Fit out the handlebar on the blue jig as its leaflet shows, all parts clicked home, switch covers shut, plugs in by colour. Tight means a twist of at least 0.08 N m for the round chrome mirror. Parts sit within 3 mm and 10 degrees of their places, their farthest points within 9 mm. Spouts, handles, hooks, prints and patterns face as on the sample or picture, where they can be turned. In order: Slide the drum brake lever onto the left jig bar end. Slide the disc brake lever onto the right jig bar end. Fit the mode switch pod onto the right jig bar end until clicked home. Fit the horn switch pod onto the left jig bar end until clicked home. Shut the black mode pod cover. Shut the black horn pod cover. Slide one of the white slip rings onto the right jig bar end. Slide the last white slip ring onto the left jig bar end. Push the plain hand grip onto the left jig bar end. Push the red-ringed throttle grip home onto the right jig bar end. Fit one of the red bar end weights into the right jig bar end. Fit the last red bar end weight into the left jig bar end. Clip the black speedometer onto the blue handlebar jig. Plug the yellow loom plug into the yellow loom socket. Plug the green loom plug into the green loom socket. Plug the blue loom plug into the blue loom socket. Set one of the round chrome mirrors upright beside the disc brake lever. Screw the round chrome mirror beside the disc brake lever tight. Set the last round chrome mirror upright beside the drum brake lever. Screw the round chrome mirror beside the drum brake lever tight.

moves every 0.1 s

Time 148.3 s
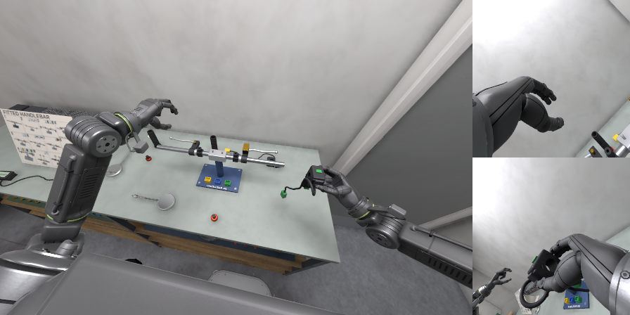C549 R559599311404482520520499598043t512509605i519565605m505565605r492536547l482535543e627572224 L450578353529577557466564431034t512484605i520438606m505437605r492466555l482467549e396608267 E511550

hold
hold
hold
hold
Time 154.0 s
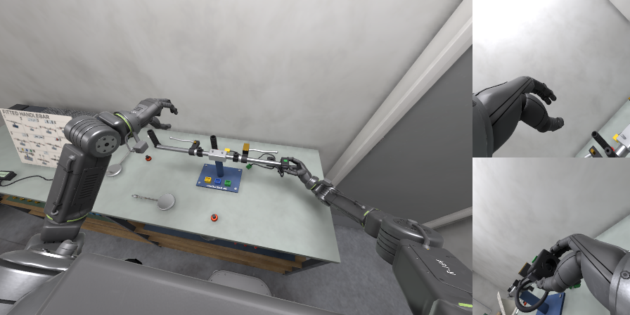C549 R555641354402486517518498598043t512510605i519565605m505565605r492536547l482535543e596602268 L450578353529577557466564431034t512484605i520438606m505437605r492466555l482467549e396608266 E511550

R493496500497500479500
R494495499496500476500
R494495499496500475500
R493495500496500475500
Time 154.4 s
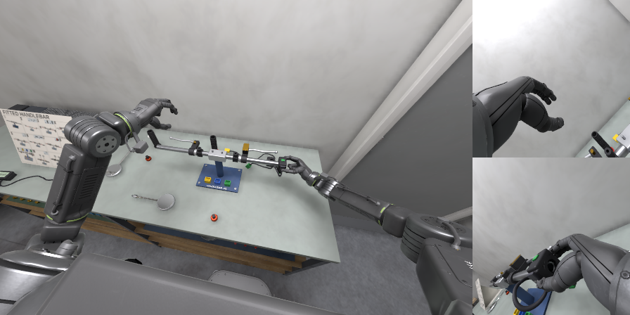C549 R553640355402511518518498598043t513509605i520565605m505565605r492536547l482535543e604593267 L450578353529577557466564431034t512484605i520438606m505437605r492466555l482467549e396608266 E511550

R492496500496500475500
R490496500496500475500
R489496500496500475500
R487496501496500475500
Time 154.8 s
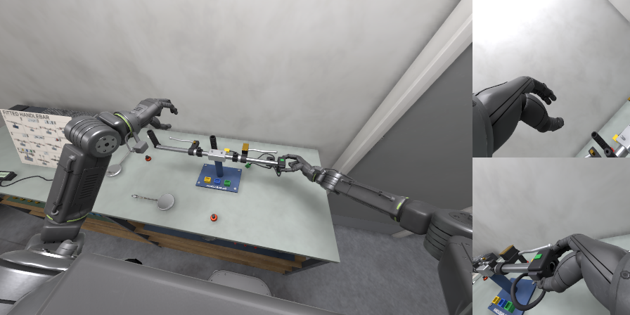C549 R552640355409539517518498598043t512510605i519565605m505565605r492536547l482535543e609586266 L450578353528577558466564431034t512484605i520438606m505437605r492466555l482467549e395608267 E511550

R487496501496500474500
R488496501496500474500
R488496500496500474500
R488496501496500475500
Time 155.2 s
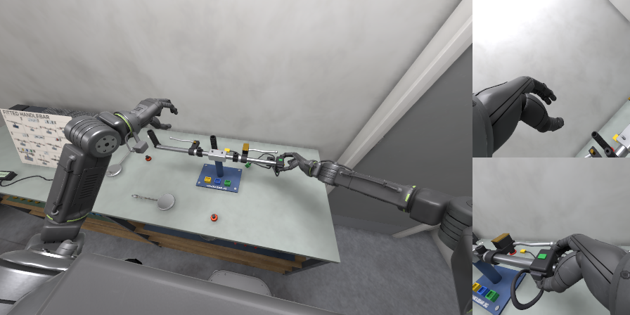C549 R550640356424564515518498598043t512510605i519565605m505565605r492536547l482535543e611577269 L450578353528577558466564431034t512484605i520438606m505437605r492466555l482467549e396608266 E511550

R487497501496500475500t503540487i499480495m500480492
R487497501496500475500
R487497501496500474500
R487497501496499474500 L498500499
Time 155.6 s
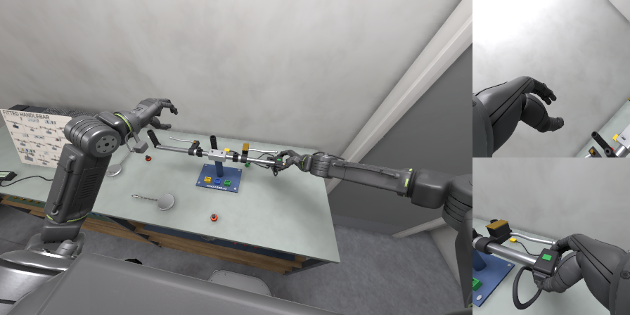C549 R548640356445583512518498598043t511509604i520564605m506565605r492536547l482535543e608568276 L450578353528577558466564431034t512484605i520438606m505437605r492466555l482467549e396608266 E511550

R487497501496499474500
R486498501496500474500e469472530
R486498501496500474500e468474528
R486498501496500474500e464480528
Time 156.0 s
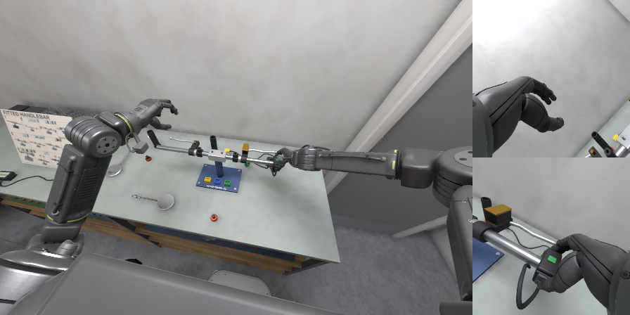C549 R546640356471595508518498598043t511509604i520565605m506565605r492536547l482535543e600559284 L450578353528577558466564431034t512484605i520438606m505437605r492466555l482467549e396608266 E511550

R485499501496500475500e467491523
R477499503496499480500e465498522
R468499504497499486500t506540487e465503520
R458499506e463504519
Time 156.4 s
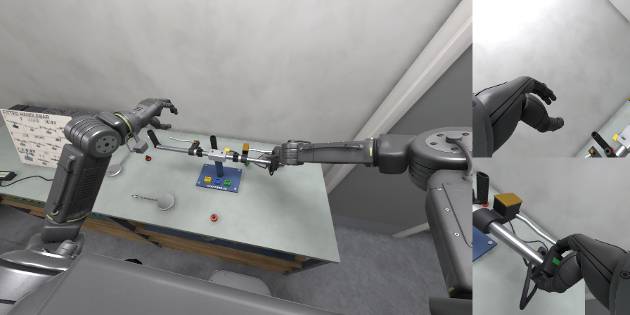C549 R541639357494600503518498598043t510509604i520565605m506565605r492536547l482535543e590557291 L450578353528577557466564431034t512484605i520438606m505437605r492466555l482467549e396608266 E511550

R452499507e461505518
R450499508e461508516
R451499508e464517513
R457499506
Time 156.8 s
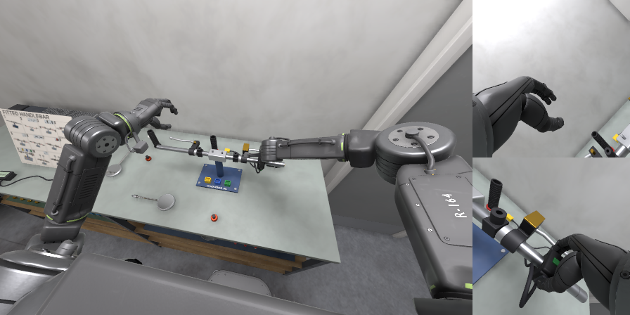C549 R527639360497600502518498598043t511509604i520564605m506564605r492536547l482535543e579559296 L450578353528577557466564431034t512484605i520438606m505437605r492466555l482467549e396608266 E511550

R466500504t507541487i498481496m499480491
R478500502
hold
hold
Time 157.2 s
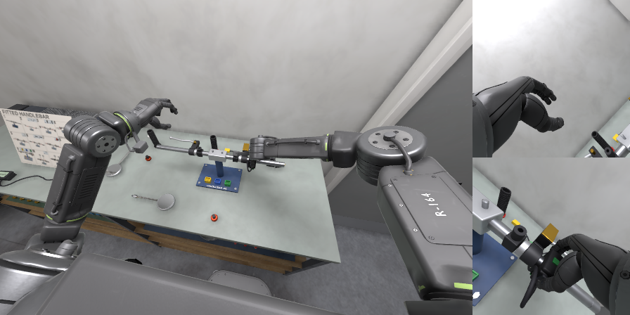C549 R520639361497600502517498598043t512509605i519565605m506565605r492536547l482535543e573562298 L450578353529577557466564431034t512484605i520438606m505437605r492466555l482467549e396608266 E511550

hold
hold
hold
R505499498
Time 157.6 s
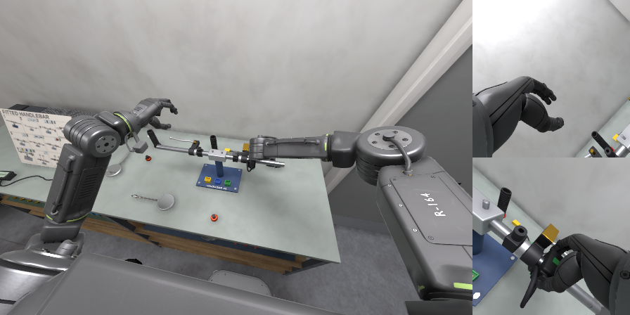C549 R520639361497600502517498598043t512509605i519565605m506565605r492536547l482535543e573562298 L450578353529577557466564431034t512484605i520438606m505437605r492466555l482467549e396608266 E511550

R514500496501500500500
R521500494506500499500
R525500493511501497500
R525500492517501496500
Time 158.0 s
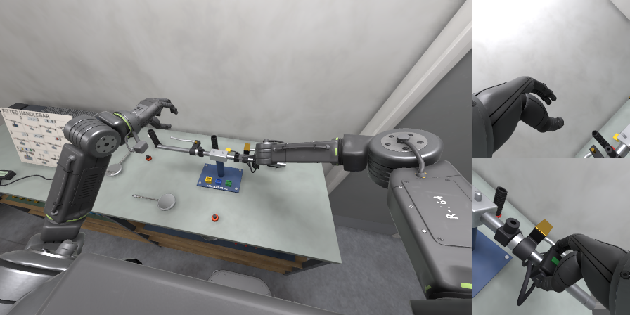C549 R526639360499600510517490598043t515509605i520565605m506564605r492536547l482535543e580562296 L451578353529577557466564431034t512484605i520438606m505437605r492466555l482467549e397608266 E511550

R523501492521501496500e515508493
R520501492523501496500
R518501492524501496500
R518502492524501496500t502540487
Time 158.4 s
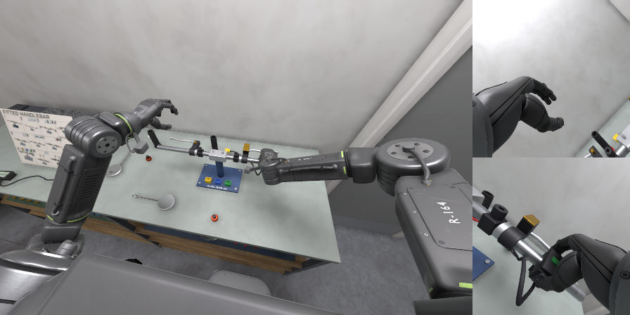C549 R532640358504594535516465592043t515509605i520565605m506564605r492536547l482535543e585566293 L451578353529577557466564431034t512484605i520438606m505437605r492466555l482467549e397608266 E511550

R518502492524501496500
R519502493524501496500
R520502493524501495500e509529488
R520503493524501495500e510535484
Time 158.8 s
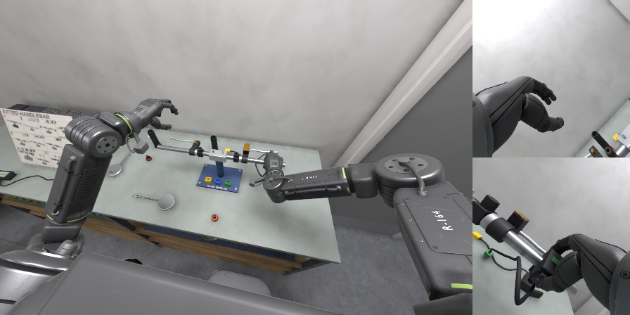C549 R538640357508581559513441580043t515509605i520565605m506564605r492536547l482535543e588573290 L451578353529577557466564431034t512484605i520438606m505437605r492466555l482467549e397608266 E511550

R519503493524501496500e513543477
R519503494524501496500e513550470
R519503494524501496500e512552466
R519503494521501496500e508544469
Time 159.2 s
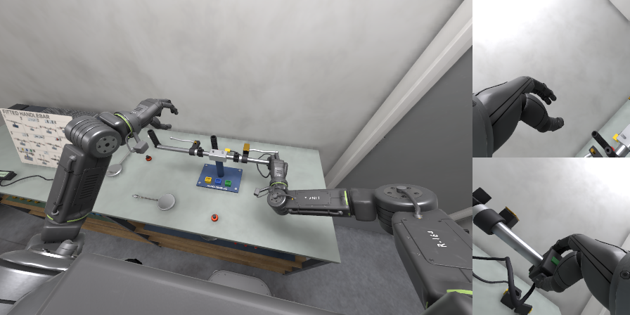C549 R543640356512562578510422561043t514509605i520565605m506564605r492536547l482535543e593588282 L451578353529577557466564431034t512484605i520438606m505437605r492466555l482467549e397608266 E511550

R517503495517501496500e504533475
R512502497511501498500t501540487e501520485
hold
R504500499
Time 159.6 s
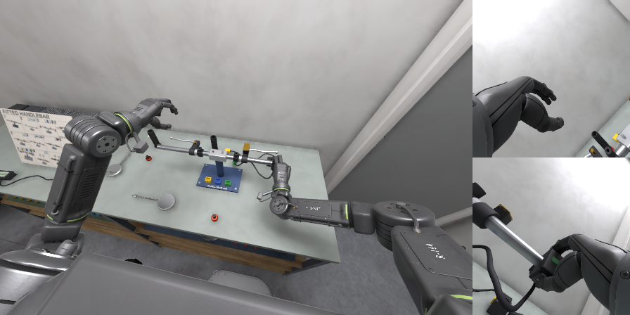C549 R545640355513552584508415551043t514509605i520565605m506564605r492536547l482535543e594596275 L451578353529577557466564431034t512484605i520438606m505437605r492466555l482467549e397608266 E511550

hold
hold
hold
hold
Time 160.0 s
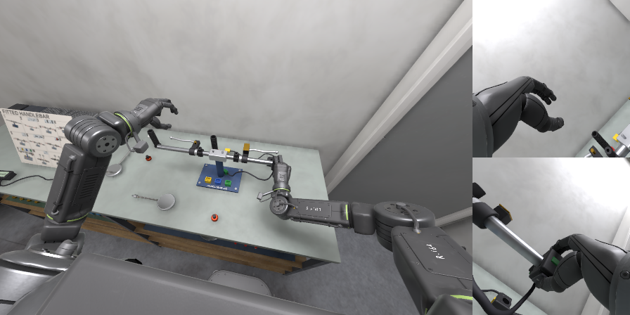C549 R545640355513552585508414551043t514509605i520565605m506564605r492536547l482535543e594596275 L451578353529577557466564431034t512484605i520438606m505437605r492466555l482467549e397608266 E511550

hold
hold
R509500498502501499500
R514501497504501499500
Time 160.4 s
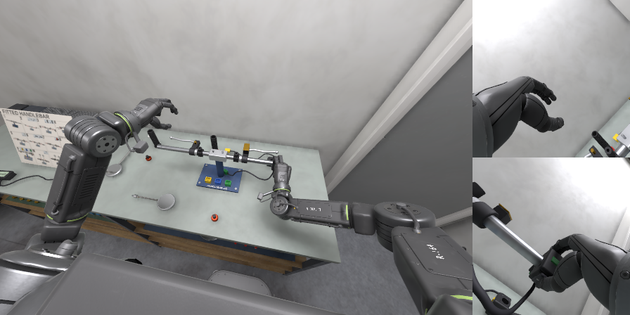C549 R546640355513551585507414550043t514509605i520565605m506564605r492536547l482535543e594596275 L451578353529577557466564431034t512484605i520438606m505437605r492466555l482467549e397608266 E511550

R518501496506501499500e505506490
R518501496506501499500e505507490
R514501497e504505492
hold
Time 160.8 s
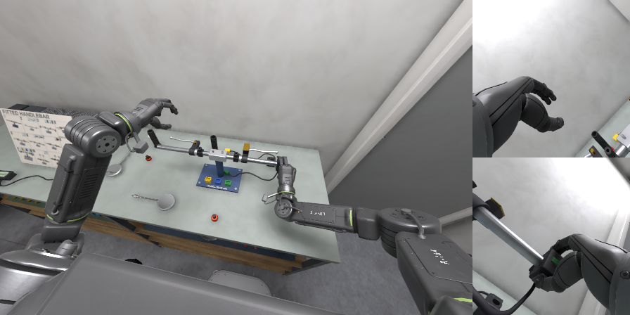C549 R550640354514546588506411545043t514509605i520565605m506564605r492536547l482535543e596598272 L451578353529577557466564431034t512484605i520438606m505437605r492466555l482467549e397608266 E511550

hold
hold
hold
hold
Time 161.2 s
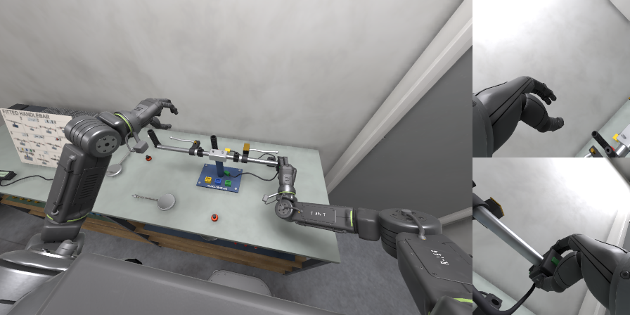C549 R551640354514545588506411545043t514509605i520565605m506564605r492536547l482535543e596598272 L451578353529577557466564431034t512484605i520438606m505437605r492466555l482467549e397608266 E511550

hold
Rt500540487
hold
hold
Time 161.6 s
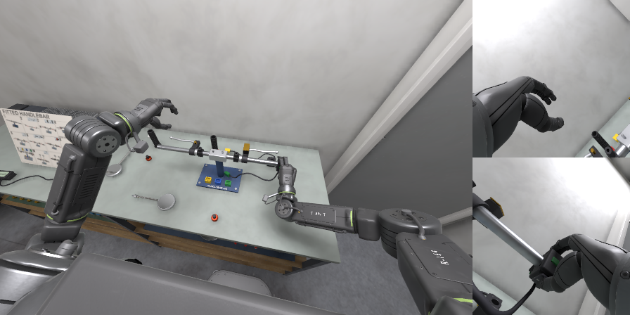C549 R551640354514545588506411545043t513509605i520565605m506564605r492536547l482535543e596598272 L451578353529577557466564431034t512484605i520438606m505437605r492466555l482467549e397608266 E511550

hold
hold
hold
hold
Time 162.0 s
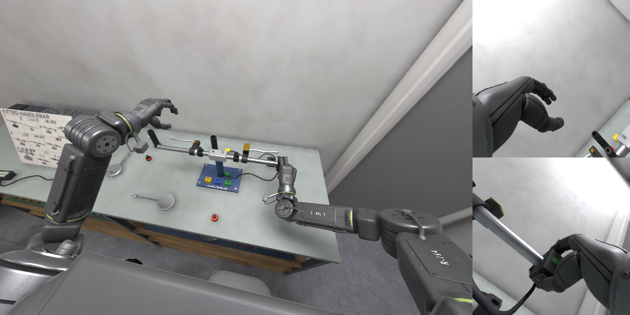C549 R551640354514545588506411545043t513509605i520565605m506564605r492536547l482535543e596598272 L451578353529577557466564431034t512484605i520438606m505437605r492466555l482467549e397608266 E511550

hold
hold
hold
hold
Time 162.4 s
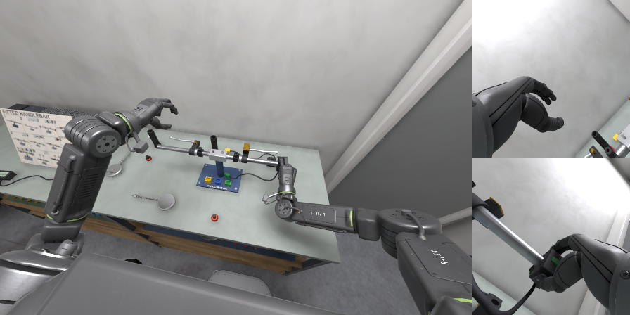C549 R551640354514545588506411545043t513509605i520565605m506564605r492536547l482535543e596598272 L451578353529577557466564431034t512484605i520438606m505437605r492466555l482467549e397608266 E511550

hold
Ri499481496m498479490
hold
hold
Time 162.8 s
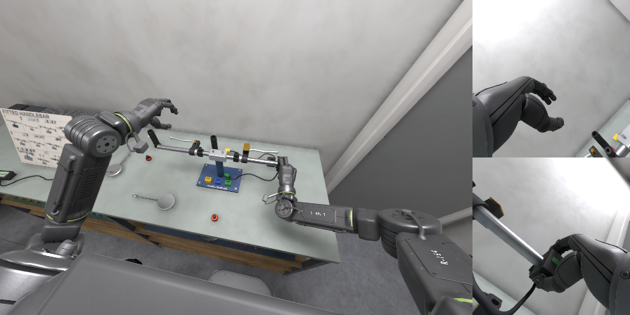C549 R551640354514545588506411545043t513509605i521565605m506564605r492536547l482535543e596598272 L451578353529577557466564431034t512484605i520438606m505437605r492466555l482467549e397608266 E511550

hold
hold
hold
hold
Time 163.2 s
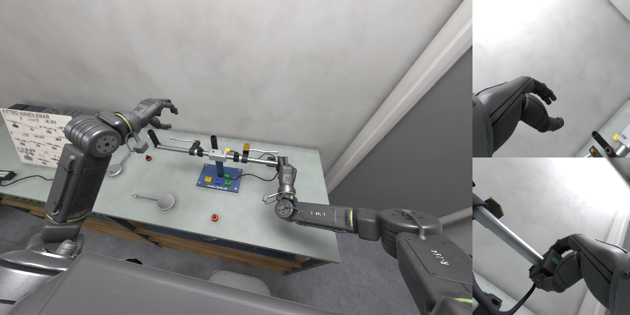C549 R551640354514545588506411545043t513509605i521565605m506564605r492536547l482535543e596598272 L451578353529577557466564431034t512484605i520438606m505437605r492466555l482467549e397608266 E511550

hold
hold
hold
hold
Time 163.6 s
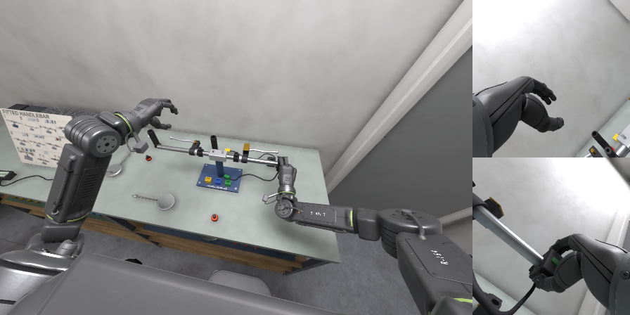C549 R551640354514545588506411545043t513509605i521565605m506564605r492536547l482535543e596598272 L451578353529577557466564431034t512484605i520438606m505437605r492466555l482467549e397608266 E511550

hold
R502500500
R495499502495501501500e499502499
R487498504489501502500e498504498
R478497506483501503500e495505499
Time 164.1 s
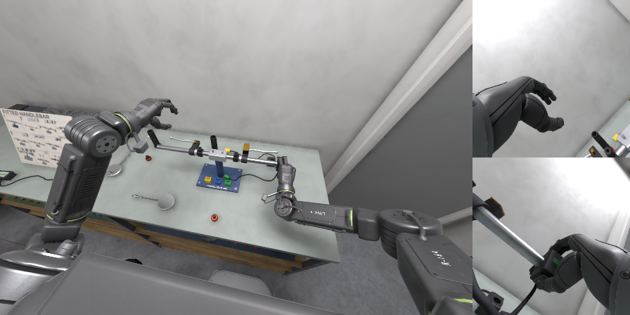C549 R549640354515550586508413549043t510509604i521564605m505564605r492536547l482535543e596598271 L451578353529577557466564431034t512484605i520438606m505437605r492466555l482467549e396608267 E511550

R470497508479500504500t504541487i498483497e492506501
R465497509478499504500e488507504
R463497509480499504500e484508506
R461498509486499502500
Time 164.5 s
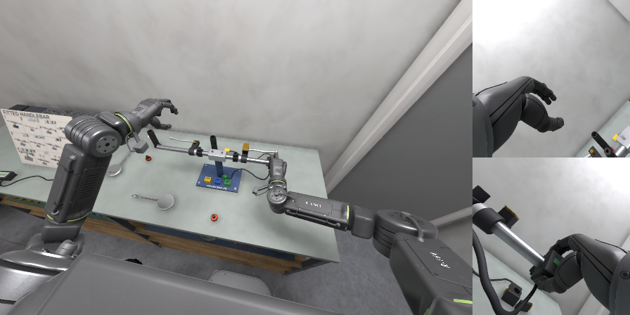C549 R540640357512569572512427568043t510509604i520564605m505564604r492536547l482535543e593601272 L450578353529577557466564431034t512484605i520438606m505437605r492466555l482467549e396608267 E511550

R459499508492499501500
R458499508t506541487e467505517
R458499508e465503519
R463499507499500500500e469501516
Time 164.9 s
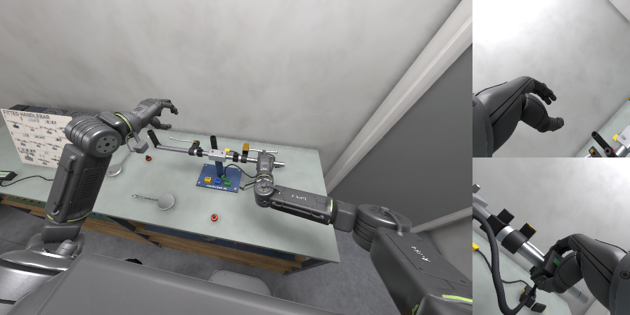C549 R527640359510574567512432573043t511509604i520564605m505564604r492536547l482535543e583603277 L450578353528577557466564431034t512484605i520438606m505437605r492466555l482467549e396608267 E511550

R470499506498500500500e475501512
R482499505493500501500e485497509
R490498504487500503500e494494508
R496498504482500504500e499490509
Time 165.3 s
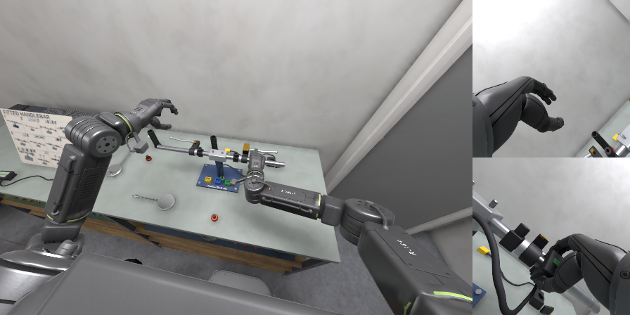C549 R520640361510578562513438577043t511509604i520564605m505564604r492536547l482535543e578602280 L450578353529577557466564431034t512484605i520438606m505437605r492466555l482467549e397608267 E511550

R498498504479500504500e500488510
R499498504478500504500e500486511
R499498504477500504500
R500498504476500505500t506541487i498482496
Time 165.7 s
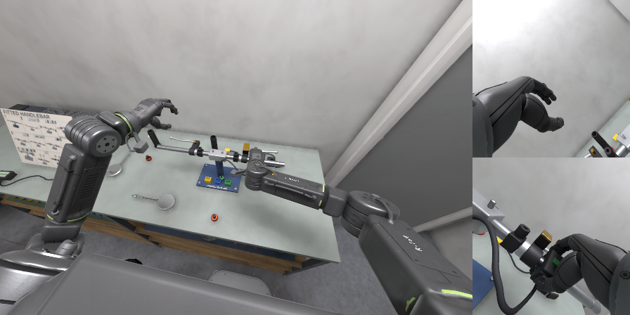C549 R520640362505591541516459590043t511509604i520564605m505564604r492536547l482535543e579598284 L451578353529577557466564431034t512484605i520438606m505437605r492466555l482467549e397608267 E511550

R500499504476500505500
R500499504477500505500
R500499504478500504500
R500499503480500504500
